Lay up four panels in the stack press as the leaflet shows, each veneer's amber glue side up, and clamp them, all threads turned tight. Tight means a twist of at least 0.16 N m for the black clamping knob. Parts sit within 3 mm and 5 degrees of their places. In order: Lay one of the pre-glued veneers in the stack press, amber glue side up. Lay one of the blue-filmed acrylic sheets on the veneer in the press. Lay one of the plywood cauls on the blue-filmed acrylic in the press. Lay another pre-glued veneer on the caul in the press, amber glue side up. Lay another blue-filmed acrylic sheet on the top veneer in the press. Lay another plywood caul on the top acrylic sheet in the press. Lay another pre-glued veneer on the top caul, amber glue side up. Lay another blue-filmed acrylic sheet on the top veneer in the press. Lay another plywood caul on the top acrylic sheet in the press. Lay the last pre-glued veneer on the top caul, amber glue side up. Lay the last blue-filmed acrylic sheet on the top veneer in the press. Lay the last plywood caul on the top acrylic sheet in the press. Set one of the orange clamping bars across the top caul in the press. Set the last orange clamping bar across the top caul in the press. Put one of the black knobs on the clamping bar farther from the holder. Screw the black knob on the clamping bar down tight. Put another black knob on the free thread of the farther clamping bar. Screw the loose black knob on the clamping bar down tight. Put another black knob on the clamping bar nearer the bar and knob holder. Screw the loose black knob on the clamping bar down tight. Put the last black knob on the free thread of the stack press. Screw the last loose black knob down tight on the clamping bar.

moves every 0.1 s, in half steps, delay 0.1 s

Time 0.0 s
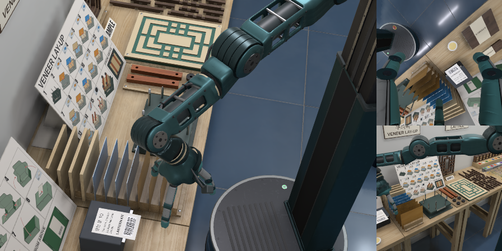C548 R517804470500600500402500480148t500416653i573542653m427542653e544726511

hold
R500494500
R500480500e500480500
R500464500e500462500
R500454500e500450500
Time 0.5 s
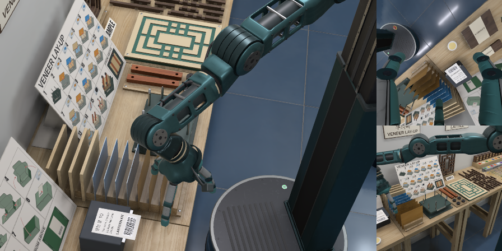C548 R517801470500600500402500480148t500416653i573542653m427542653e544724511

R502454502e500452500
R500460502e500460500
R500476500e502480502
R500492500e502496502
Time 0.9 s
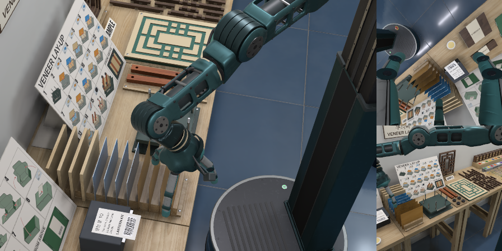C548 R517792470500600500402500480148t500416653i573542653m427542653e544714511

hold
hold
hold
hold
hold
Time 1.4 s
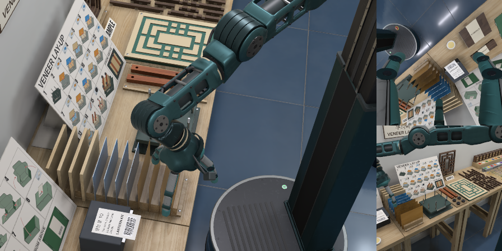C548 R517792470500600500402500480148t500416653i573542653m427542653e544713511

R496502500498498502500
R488506500494492504500
R478510500490488506500
R468516499486482508500
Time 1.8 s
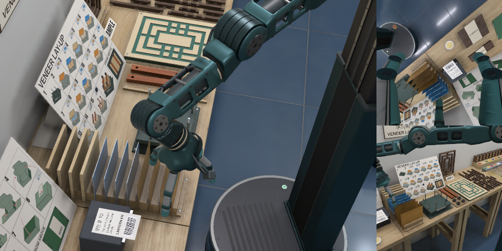C548 R515792470498600497403497477148t500416653i573542653m427542653e544713511

R460518499484476510500
R456522501482472512500
R452522503480466516500
R448522507478460518500e494544526
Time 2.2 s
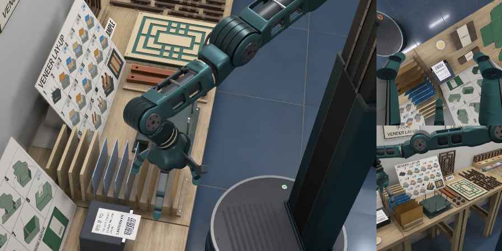C548 R507796469493598484409487461148t500416653i573542653m427542653e543721515

R448522513478456518500e497552530
R452524521480452520500e495560534
R455522527482450520500
R463520535486446520500
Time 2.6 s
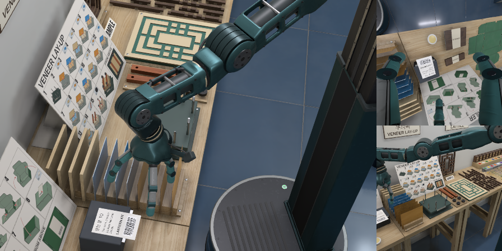C548 R496801472489593465430468437148t500416653i573542653m427542653e541731521

R471520541490444520500
R479520550492444518500
R485520560496444516500
R491518566500446516500
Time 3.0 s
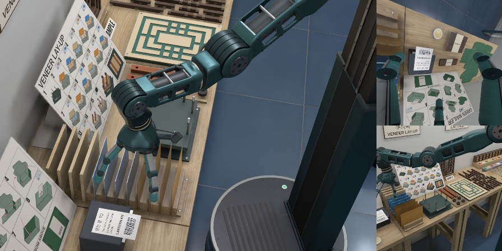C548 R490805481494589454464455418148t500416653i573542653m427542653e542743529

R497518570504448514500
R503516572508452512500
R507514572510454510500
R511512568510458506500
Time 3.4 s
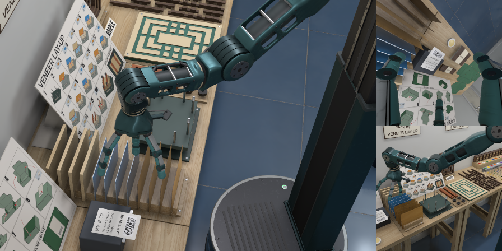C548 R489809496502590456501456410148t500416653i573542653m427542653e545754537

R511510564512464504500
R511508558512470504500
R511508550510476502500
R509506540508482502500
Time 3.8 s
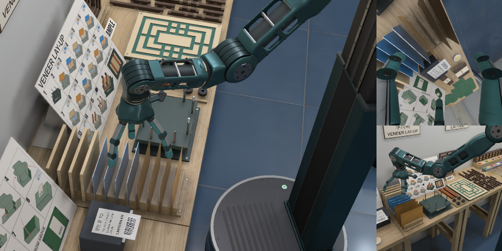C548 R491811510509593465526464410148t500416653i573542653m427542653e549761543

R507502528506488502500
R506502516504492500500
hold
hold
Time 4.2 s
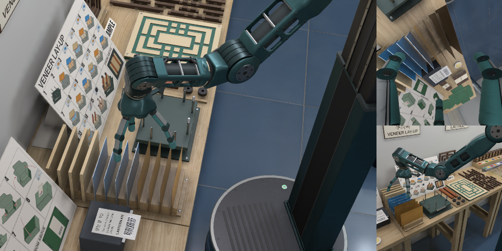C548 R493812515511594469533467412148t500416653i573542653m427542653e551764545

hold
hold
R508502512500496500500
R515506530500490502500t500503500i498499500m502499500
R531514557500484502500t500508500i493496500m507496500
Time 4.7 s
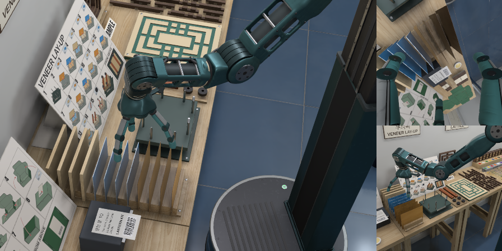C548 R493812516511595469534467412148t500416653i573542653m427542653e551764546

R545518581502476504500t500512500i490494500m510494500
R558522599504472506500t500510500i491495500m510495500
R568524609508468510500t500508500i491495500m509495500
R574524613510468512500t500505500i491495500m509495500
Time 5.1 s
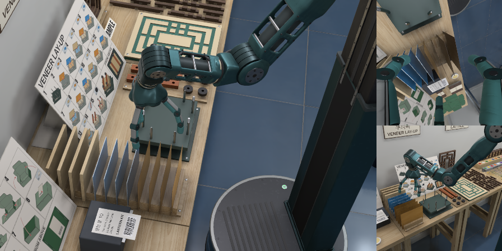C548 R501815532513595472549470418128t500428653i563536653m437536653e562775555

R576522611514470514500t500505500i491495500m509495500
R578518607518472514500t500506500i491495500m509495500
R578518605520474514500t500507500i491495500m510495500
R574516595520476512500t500508500i490494500m510494500
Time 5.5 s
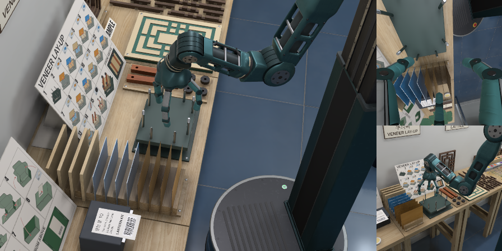C548 R517820556508598484568483429107t500435653i552530653m448530653e584785566

R565512581520480510500t500508500i490494500m510494500
R547508559516486508500t500508500i490494500m510494500
R529506537512492506500t500508500i490494500m510494500
R514504516t500508500i489494500m511494500
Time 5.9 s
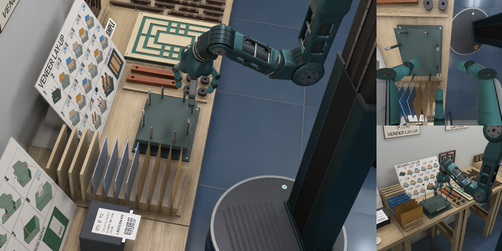C548 R530822575501600497579497439082t500445653i540523653m460523653e604788571

Rt500510500i489494500m511494500
Rt500512500i489494500m511493500
R498500500t500512500i489493500m511493500
Rt500513499i488493499m512493499
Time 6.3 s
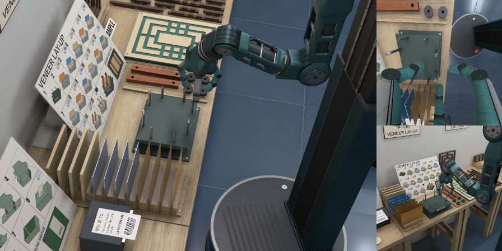C548 R531823577500600500580500440054t500457653i528516653m473516653e607788571

Rt500513499i490494499m506497499
Rt500513500i495497500m505497500
Rt500512500i497498500m504498500
Rt500503500m502499500
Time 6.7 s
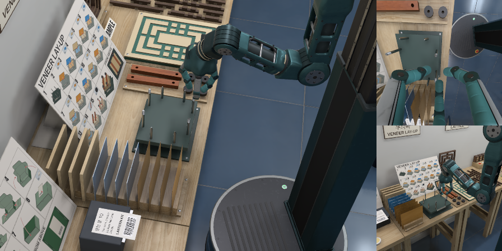C548 R531823577500600500580500440026t500474652i516509652m483510652e607788571

Rt500506497i489494495m511493495
Rt500502500i499500500m501499500
Rt500502500i497498499m503498499 B500500503
Rt500508497i491495495m509495495 B500500513
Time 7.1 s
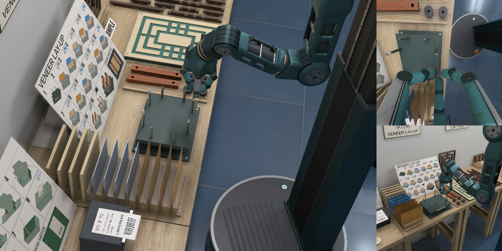C548 R531823577500600500580500440011t500482651i510506650m490506650e607788571

Rt500502500i503502501m497502501 B500500528
R500500498t500502499i499499499m501499499 B500500544
Rt500498502i507504503m493504503 B500500556
B500500566
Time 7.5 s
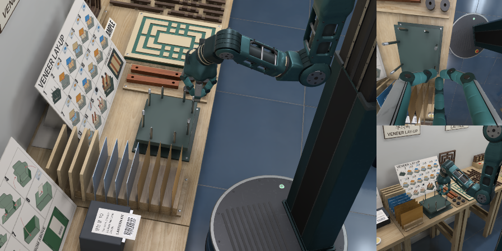C548 R531823570500600500584500445008t500485651i510506650m490506650e607788570

Rt500499502 B500500572
R500500498500498500500 B500500574
B500500571
B500500566
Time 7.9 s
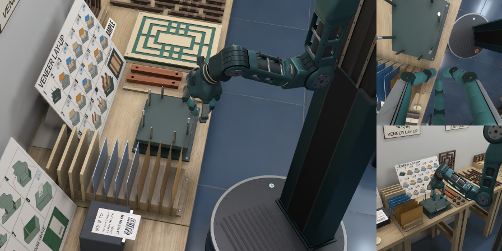C548 R534823551500600500593500464016t500484653i514508652m486508652e609788566

R500500502 B500500557
B500500546
B500500531
B500500516
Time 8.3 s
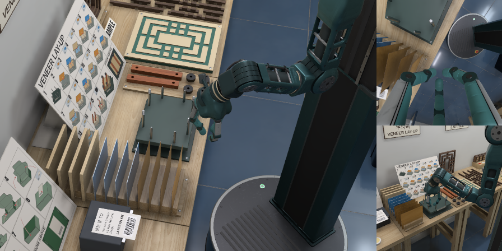C548 R540823536500600500598500481016t500484653i514508652m486508652e611788564

R500500502500502500500 B506500504
B520500499
B536500499
R490504494 B547500499
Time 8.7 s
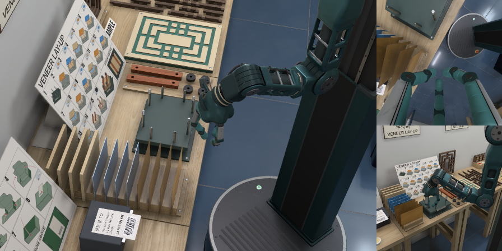C548 R539822533499600499599500483016t500484653i514508652m486508652e608788562

B551500500
B547500500
B536500500
B518500500
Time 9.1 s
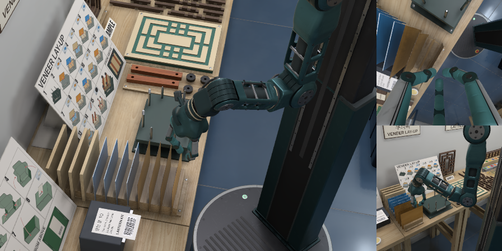C548 R521823518500600500599500483016t500484653i514508652m486508652e592788549

hold
hold
hold
hold
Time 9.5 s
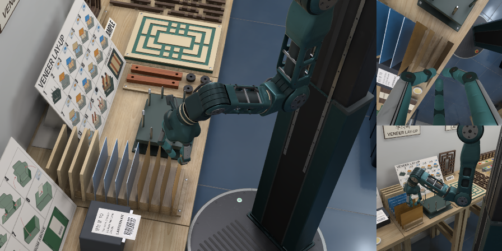C548 R519823517500600500599500483016t500484653i514508652m486508652e589788546

hold
hold
hold
hold
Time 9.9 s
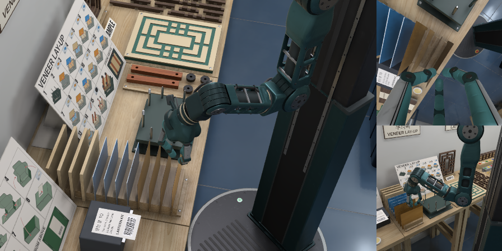C548 R518823516500600500599500483016t500484653i514508652m486508652e589788546

hold
hold
R498504496
R498510494
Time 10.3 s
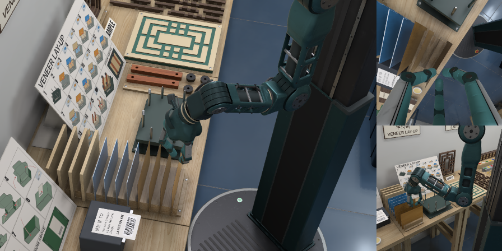C548 R519823517500600500599500483016t500484653i514508652m486508652e589788546

R500518492
R502526492500498500500
R502534494
R502540496
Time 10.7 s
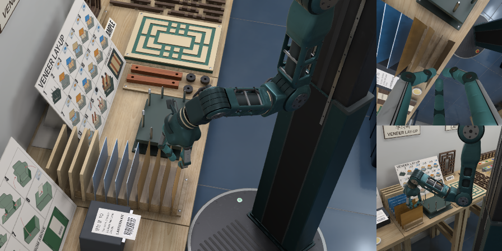C548 R519826515500600500599500483016t500484653i514508652m486508652e589788546

R500536498
R500528500t500503499i498499500m502499500
R500516500t500506499i496498500m504498500
R500508500t500505500
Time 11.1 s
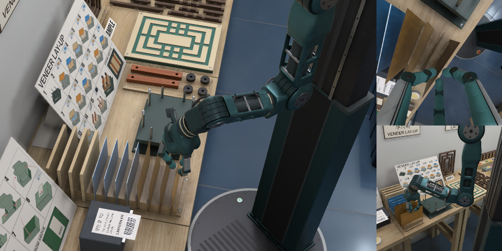C548 R519834515500600500599500484015t500485653i514508652m486508652e591788547

R500504500t500504500i496498500m504498500
Rt500504500i496498500m504498500
Rt500505500i496498500m504498500
Rt500499500i501500500m504497500
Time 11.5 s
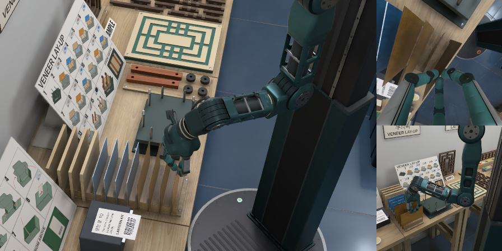C548 R519835515500600500599500484005t500490652i510506653m490506653e591788548

Ri501500500m505497500
Rt500507497i493496496m506496496
Rt500517491i481489488m517490487
R500490500t500525485i472484478m526485477
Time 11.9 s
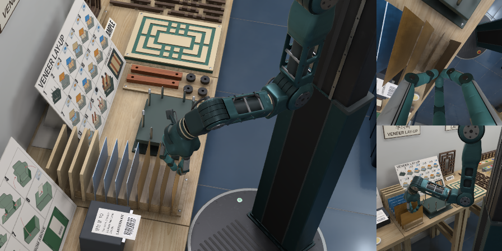C548 R519835515500600500599500484002t500490653i509505652m494504653e591788548

R500476500t500526483i472484476m529484474
R500450500m528484476
R500426500
R498404500
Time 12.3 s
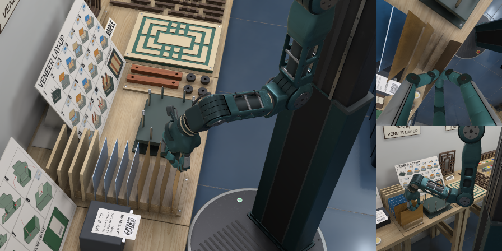C548 R519830515500600500599500484000t500492652i506503651m495503651e590788547

R498392504498502498500
R498400516492510496500
R497422530484518494500
R497452550474532492500
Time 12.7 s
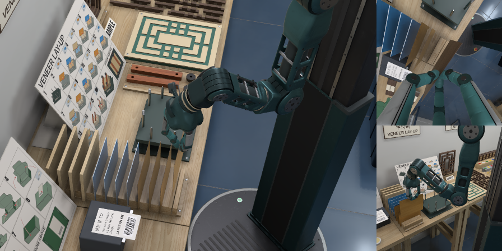C548 R519809516501600497598499481000t500492652i506503651m495503651e583788542

R499478566466542487500
R501494574462550487500
R505504576462554489500
R511506574462558493500
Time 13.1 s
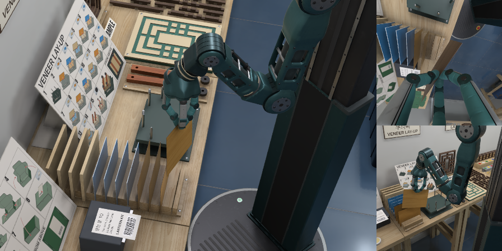C548 R518802528504596473588484456000t500492652i506503651m495503651e580788544

R515506572466560493500
R517506568468562495500
R519508562470564495500
R521510558472564497500
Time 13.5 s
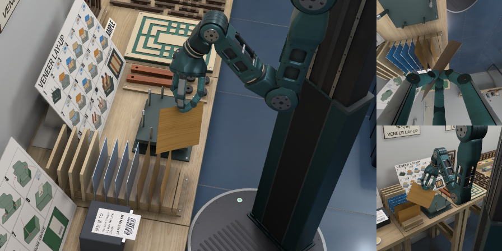C548 R520803542492586449562464430000t500492652i506503651m495503651e586788545

R521510552474564498500
R521512546476564498500
R519514542478566500500
R517518538478566502500
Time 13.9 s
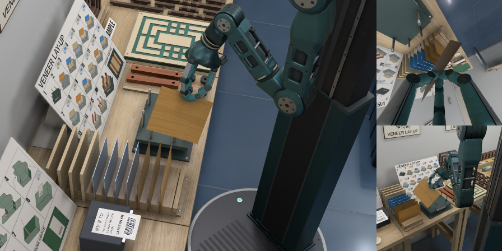C548 R524805554467575442524447419000t500492652i506503651m495503651e593788541

R515520532478566504500
R513524528478566504500
R511526528478564506500
R508528526478564508500
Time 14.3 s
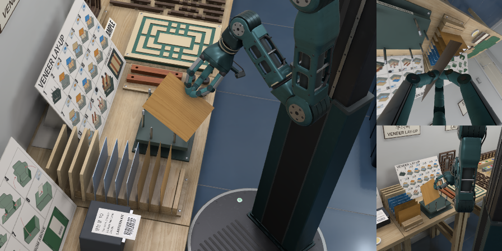C548 R526809561440564453486434426000t500492652i506503651m495503651e600786531

R506530522476564510500
R504532520474564512500
R500532520472562513500
R498532520470560517500
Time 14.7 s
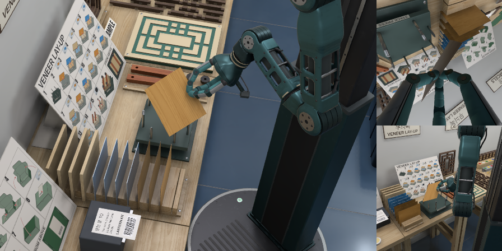C548 R527815567419553476462420453000t500492652i506503651m495503651e605782520

R498534518470560519500
R496530516470554517500
R496526514474546516500
R496518512480532514500
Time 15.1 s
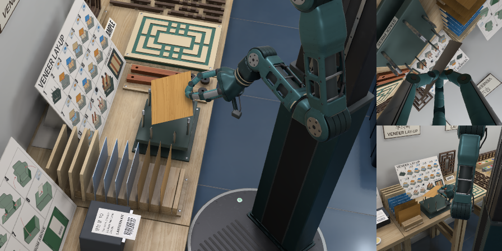C548 R526822571408539503460409489000t500492652i506503651m495503651e608779513

R498512506488520510500
R498506504494510504500
R500502500
hold
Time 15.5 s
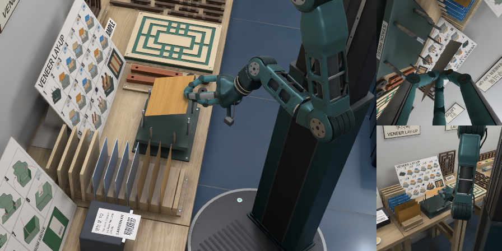C548 R525824573407534515466406506000t500492652i506503651m495503651e609778512

hold
hold
R500506500
R500512498
R500524498500500498500
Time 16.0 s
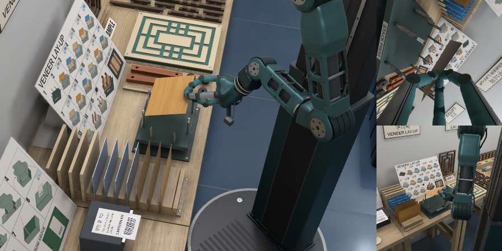C548 R525825573407534515466406506000t500492652i506503651m495503651e609778512

R500536498
R500548498502498500500
R500558498502498502500
R502558498502500504500
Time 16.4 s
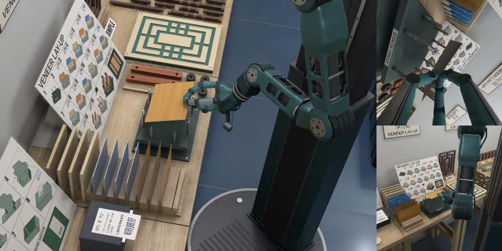C548 R525832573407535515466406505000t500492652i506503651m495503651e609779513

R502552500502502506500
R502544500502500508500
R500538500502500508500
R500528500500500506500
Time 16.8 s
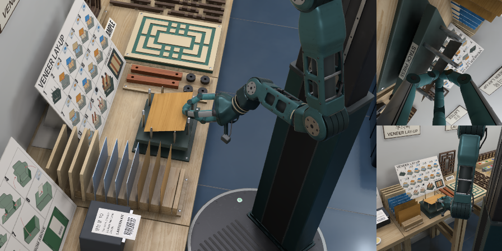C548 R525843573406530515470405504000t500492652i506503651m495503651e606780514

R500520500500500506500
R500512500
R502506500500500502500t500520489i479488484m522488483
R502502500t500507496i492495495m508495495
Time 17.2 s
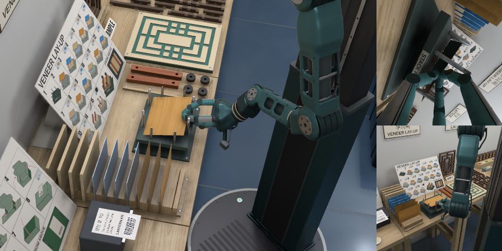C548 R525848573405526515475403503000t500492652i506503651m495503651e603781516

R500502500t500499500i501500500m499500500
Rt500499500
Rt500499499i501501499m499501499
Rt500499499i501501499m499501499
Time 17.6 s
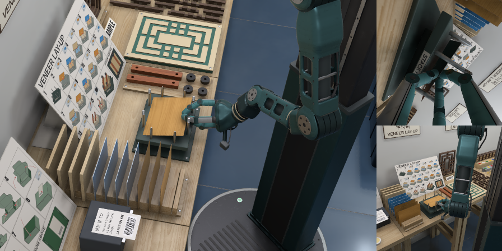C548 R525848573404525515475403503002t500489653i507504651m493504652e603781516

Rt500497499i503502500m496502500
Rt500496500i504502501m496503501
Rm496502501
Ri503501501
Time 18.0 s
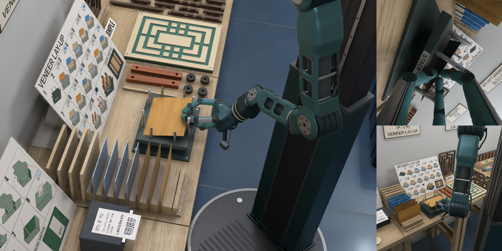C548 R525848573404525515475403503009t500487652i511506651m489506652e603781516

R502502500t500497501
R504504498
R508504498
R518504496t500497501
